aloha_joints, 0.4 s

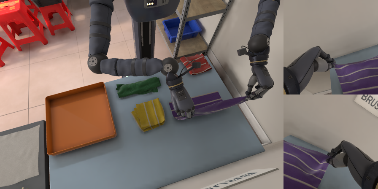R joints 58 23 -66 96 14 -70 74, 648 -21 180, 32 20 -92, 95 -5 32, 0, tips 16 39 125, 25 49 125, 5 49 126, -10 43 56, -22 42 51. L joints 73 60 -84 101 36 -36 78, 654 249 195, 33 -32 -89, -94 -12 -31, 0, tips 15 -42 125, 25 -50 126, 7 -47 126, -10 -43 56, -22 -42 51. Torso joints 707. Base. Camera 829 -262 847, -44 10 -89, 28 96 -3
[1.269, 1.040, -1.468, 1.754, 0.622, -0.634, 1.357, 0.00, 0.015, -0.042, 0.125, 0.025, -0.050, 0.126, 0.007, -0.047, 0.126, -0.010, -0.043, 0.056, -0.022, -0.042, 0.051, 1.015, 0.400, -1.158, 1.684, 0.246, -1.213, 1.290, 0.00, 0.016, 0.039, 0.125, 0.025, 0.049, 0.125, 0.005, 0.049, 0.126, -0.010, 0.043, 0.056, -0.022, 0.042, 0.051, 0.707, 0.000, 0.000, 0.000]

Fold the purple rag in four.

[1.208, 0.954, -1.446, 1.611, 0.529, -0.562, 1.392, 0.00, 0.016, -0.060, 0.119, 0.021, -0.040, 0.122, 0.005, -0.039, 0.121, -0.010, -0.043, 0.055, -0.021, -0.042, 0.051, 1.007, 0.364, -1.188, 1.544, 0.178, -1.093, 1.321, 0.00, 0.017, 0.057, 0.119, 0.022, 0.040, 0.122, 0.005, 0.040, 0.122, -0.011, 0.043, 0.056, -0.022, 0.042, 0.052, 0.706, 0.000, 0.000, 0.000]
